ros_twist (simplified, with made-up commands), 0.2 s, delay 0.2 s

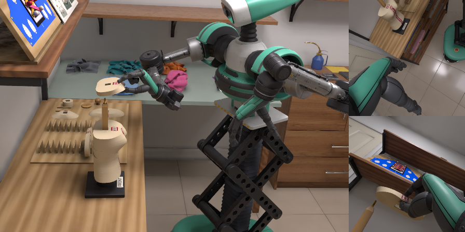R 557 5 375, 99 -11 -12, 11 -4 99, 4, tips 17 33 124, 16 59 126, 7 45 63, -10 43 56, -22 42 51. L 338 494 362, -23 27 -93, -60 72 36, 96, tips 15 12 123, 21 -106 124, 4 -106 125, -13 -107 122, -28 -104 102. Base. Camera 1071 1352 910, -43 -80 -41, -89 45 6

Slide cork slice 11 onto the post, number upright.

right_twist: {linear: {x: 0.041, y: 0.074, z: -0.008}, angular: {x: -0.05, y: -0.13, z: 0.01}}
right_gripper: {position: 0.000}
right_thumb: {thumb_x: 0.000, thumb_y: 0.000, thumb_z: 0.000}
right_index: {index_x: 0.000, index_y: 0.000, index_z: 0.000}
right_middle: {middle_x: 0.000, middle_y: 0.000, middle_z: 0.000}
right_ring: {ring_x: 0.000, ring_y: 0.000, ring_z: 0.000}
right_little: {little_x: 0.000, little_y: 0.000, little_z: 0.000}
left_twist: {linear: {x: 0.000, y: 0.000, z: 0.000}, angular: {x: 0.00, y: 0.00, z: 0.00}}
left_gripper: {position: 0.096}
left_thumb: {thumb_x: 0.000, thumb_y: 0.000, thumb_z: 0.000}
left_index: {index_x: 0.000, index_y: 0.000, index_z: 0.000}
left_middle: {middle_x: 0.000, middle_y: 0.000, middle_z: 0.000}
left_ring: {ring_x: 0.000, ring_y: 0.000, ring_z: 0.000}
left_little: {little_x: 0.000, little_y: 0.000, little_z: 0.000}
cmd_vel: {linear: {x: 0.000, y: 0.000}, angular: {z: 0.00}}
